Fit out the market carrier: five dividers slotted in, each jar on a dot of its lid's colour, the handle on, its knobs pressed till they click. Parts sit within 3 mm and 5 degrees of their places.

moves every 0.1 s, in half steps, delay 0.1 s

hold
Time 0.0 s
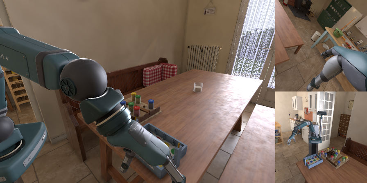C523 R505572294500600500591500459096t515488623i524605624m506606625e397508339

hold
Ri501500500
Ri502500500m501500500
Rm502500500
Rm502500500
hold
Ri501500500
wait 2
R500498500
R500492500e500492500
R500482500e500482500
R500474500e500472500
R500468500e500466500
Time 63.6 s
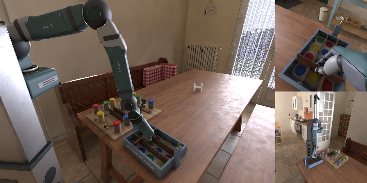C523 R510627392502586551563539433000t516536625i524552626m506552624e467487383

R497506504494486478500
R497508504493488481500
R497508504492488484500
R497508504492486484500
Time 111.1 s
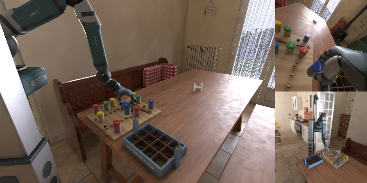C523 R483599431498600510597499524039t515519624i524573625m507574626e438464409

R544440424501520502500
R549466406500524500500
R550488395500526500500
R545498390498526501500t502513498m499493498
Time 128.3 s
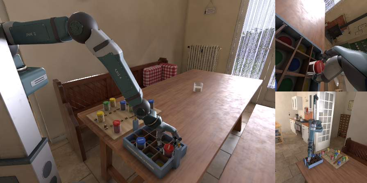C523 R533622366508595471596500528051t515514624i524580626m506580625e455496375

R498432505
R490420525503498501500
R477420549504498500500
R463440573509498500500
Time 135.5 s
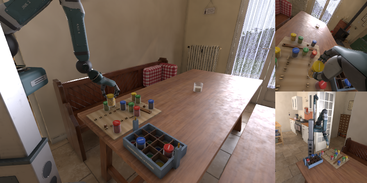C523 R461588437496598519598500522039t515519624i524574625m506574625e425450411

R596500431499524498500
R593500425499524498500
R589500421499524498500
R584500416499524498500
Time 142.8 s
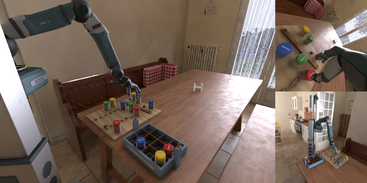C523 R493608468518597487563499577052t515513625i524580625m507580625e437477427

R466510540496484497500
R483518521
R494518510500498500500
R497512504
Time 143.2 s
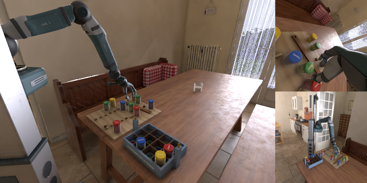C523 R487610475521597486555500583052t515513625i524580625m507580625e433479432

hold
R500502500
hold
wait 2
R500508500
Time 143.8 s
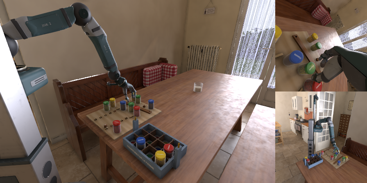C523 R487612475521597486555500583052t515513625i524580625m507580625e434480433

R500518500
R498530501
R499538503
R499536503
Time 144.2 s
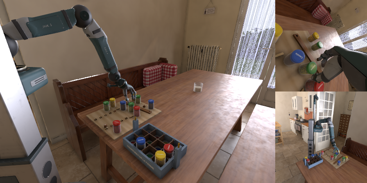C523 R487615475521597486555500583052t515513625i524580625m507580625e434483434

R501530502
R500522500
R500516500
R500508500
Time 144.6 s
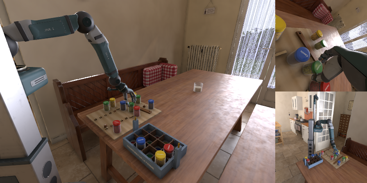C523 R487622476521597486555500583052t515513625i524580625m507580625e436489435

hold
hold
Rt500506500i500495500m500495500
hold
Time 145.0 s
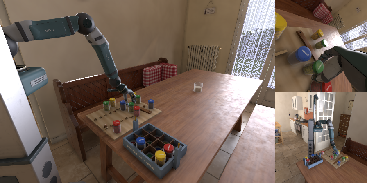C523 R487623476521597487555500583051t515513625i524580625m507580625e436490435

Ri500495500m500495500
Rt500505500i500495500m500495500
Rt500499500i500495500m500495500
Rt500502500i500499500m500499500
Rt500508498i499498499m500498499
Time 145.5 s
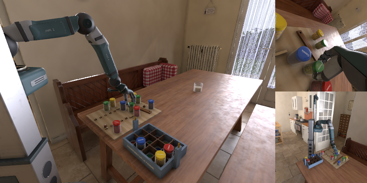C523 R487623476521597487555500583041t515518625i524574626m506574626e436490435

Rt501514497i499496499m500497498
Rt501515497i499494499m500495498
Ri499492499m500493498
hold
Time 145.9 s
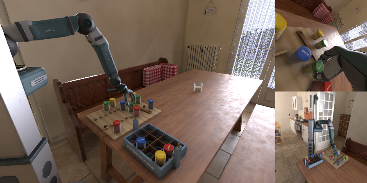C523 R487623476521597487555500583039t516520624i524575625m506574625e436490435

hold
R500488500
R500472500
R500446500
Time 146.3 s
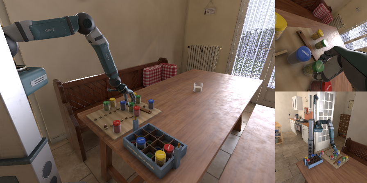C523 R487622476521597486555500583039t516520624i524574625m507573625e436489435

R502424495
R514410478500506500500
R529412458500510500500
R544436433500516500500
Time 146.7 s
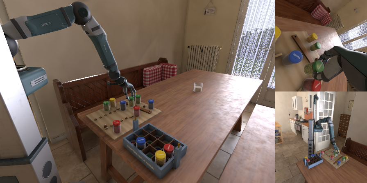C523 R488608474521597486556500583039t516520624i524574625m507573625e433477431

R553466411498520501500
R556488398498522501500
R556498394500522500500
R551500392500524500500
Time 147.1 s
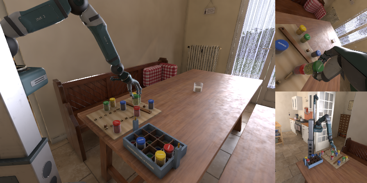C523 R498599457518597484567500575039t516520624i524574625m507573625e436469421

R545500388500524500500
R539500386500522500500
R537500385500522500500
R531500384500522500500
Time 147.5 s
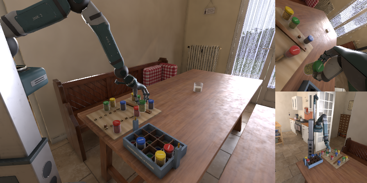C523 R507599435515597481578500562039t516520624i524574625m507573625e441469410

R527500383500522500500
R521500381500522500500
R517500381499522498500
R512500379499524498500
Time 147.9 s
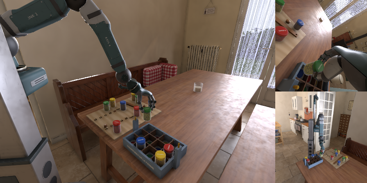C523 R512600411512597479587500549039t516520624i524574625m507573625e445469398

R507500379500524500500
R501500380498524501500
R496500383498522501500
R492500393500520500500
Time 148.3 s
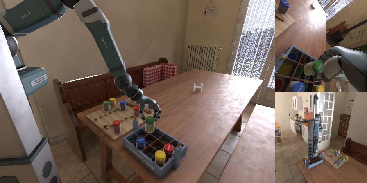C523 R514600387508597477594500533039t516520624i524574625m507573625e446469385

R490500409500518500500
R493506439500512500500
R497512466
R498514486
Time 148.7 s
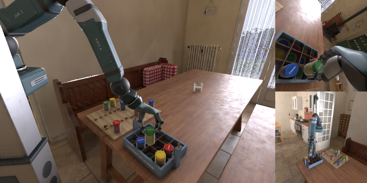C523 R512601369505597477598500521039t516520624i524574625m507573625e446469376

R497510495
R499504498500500500500
hold
R500500500
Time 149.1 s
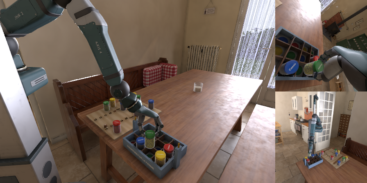C523 R512603367505597476598500520039t516520624i524574625m507573625e447471375

hold
hold
hold
R500510500
R500522500
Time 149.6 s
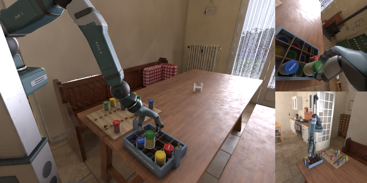C523 R512603367505597476598500520039t516520624i524574625m507573625e447471374

R500540500
R500554500
R498562501
R498558501
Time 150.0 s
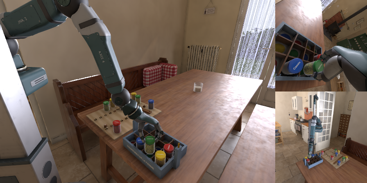C523 R512613367505597476598500520039t516520624i524574625m507573625e449477374

R498546501
R499532503t500513498i500493499
R501518502
R500508500
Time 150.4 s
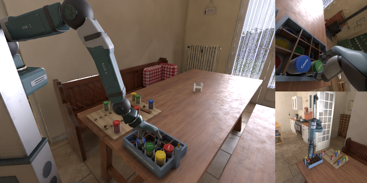C523 R512622368505597476598500520039t515520624i524574625m507573625e452486374

R500504500
Rt500510499i499495499m500495499
Rt500503500i500498500m500498500
Rt501499500i500501500m500501500
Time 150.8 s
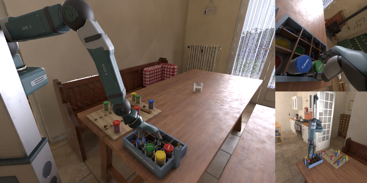C523 R512622368505597476598500520039t514519624i524573625m507573625e453488374

Rt501497500i500504500m500504500
Rt501496500i500506500m500506500
R500502500t501496500i500506500m500506500
Ri500503500m500503500
